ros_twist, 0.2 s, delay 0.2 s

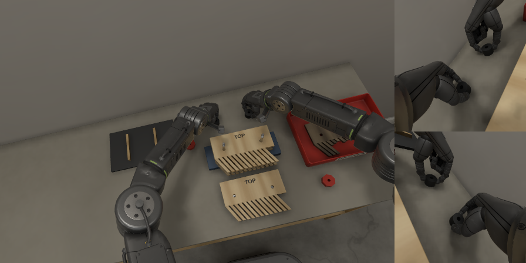R 686 -64 19, -6 11 -99, 89 45 -1, 12, tips 13 22 104, 12 56 105, 5 38 53, -9 35 47, -18 35 43. L 683 59 20, -5 -11 -99, -89 45 0, 12, tips 13 -22 104, 13 -56 105, 6 -38 53, -9 -35 47, -18 -35 43. Base. Camera 268 114 814, 44 2 -90, -19 -97 -11

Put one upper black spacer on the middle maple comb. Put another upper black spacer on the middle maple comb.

right_twist: {linear: {x: -0.119, y: 0.001, z: 0.158}, angular: {x: 0.00, y: 0.00, z: 0.25}}
right_gripper: {position: 0.000}
right_thumb: {thumb_x: 0.000, thumb_y: 0.000, thumb_z: 0.000}
right_index: {index_x: 0.000, index_y: 0.000, index_z: 0.000}
right_middle: {middle_x: 0.000, middle_y: 0.000, middle_z: 0.000}
right_ring: {ring_x: 0.000, ring_y: 0.000, ring_z: 0.000}
right_little: {little_x: 0.000, little_y: 0.000, little_z: 0.000}
left_twist: {linear: {x: -0.116, y: 0.001, z: 0.157}, angular: {x: 0.00, y: 0.01, z: -0.27}}
left_gripper: {position: 0.000}
left_thumb: {thumb_x: 0.000, thumb_y: 0.000, thumb_z: 0.000}
left_index: {index_x: 0.000, index_y: 0.000, index_z: 0.000}
left_middle: {middle_x: 0.000, middle_y: 0.000, middle_z: 0.000}
left_ring: {ring_x: 0.000, ring_y: 0.000, ring_z: 0.000}
left_little: {little_x: 0.000, little_y: 0.000, little_z: 0.000}
cmd_vel: {linear: {x: 0.000, y: 0.000}, angular: {z: 0.00}}
